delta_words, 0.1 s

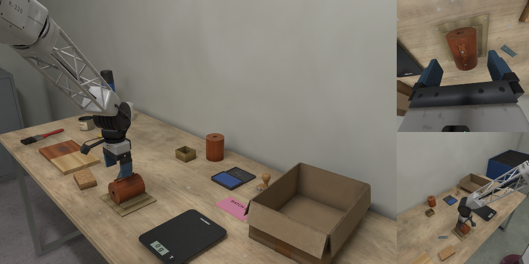R -280 549 1032, 0 100 0, -66 0 75, 94. Camera 686, -1 38 93, 100 2 0

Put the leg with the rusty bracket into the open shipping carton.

R right 5 down 18 away 4
